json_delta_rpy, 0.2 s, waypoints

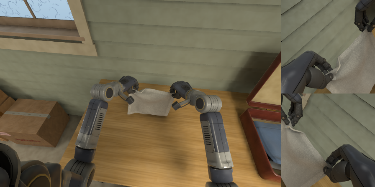R 585 -91 1044, 34 16 -93, 83 41 38, 0, tips 16 44 122, 20 59 126, 4 58 126, -12 51 122, -28 53 109. L 582 119 1046, 34 -16 -93, -85 37 -37, 0, tips 17 -43 123, 22 -59 126, 4 -58 126, -13 -51 122, -27 -53 109. Base. Head 9 49. Camera 111 12 1574, 65 10 -75, 15 -99 0

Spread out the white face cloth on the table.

{"right": {"position": {"x": -11.7, "y": -2.0, "z": -13.7}, "thumb": {"thumb_x": 2.0, "thumb_y": 21.4, "thumb_z": -10.3}, "index": {"index_x": 0.0, "index_y": -17.9, "index_z": -7.2}, "middle": {"middle_x": 0.2, "middle_y": -8.2, "middle_z": -4.1}, "ring": {"ring_x": 0.0, "ring_y": 0.6, "ring_z": 0.0}, "little": {"little_x": 0.1, "little_y": 0.0, "little_z": 0.0}}, "left": {"position": {"x": -12.2, "y": 1.0, "z": -13.7}, "rotation": {"roll": 0.0, "pitch": 0.0, "yaw": 0.2}, "thumb": {"thumb_x": 1.6, "thumb_y": -23.2, "thumb_z": -11.3}, "index": {"index_x": -1.4, "index_y": 18.7, "index_z": -7.3}, "middle": {"middle_x": 0.1, "middle_y": 8.5, "middle_z": -4.0}, "ring": {"ring_x": 0.1, "ring_y": 0.4, "ring_z": -0.2}, "little": {"little_x": -0.1, "little_y": 0.1, "little_z": 0.0}}, "head": {"pan": 0.0, "tilt": 0.2}}
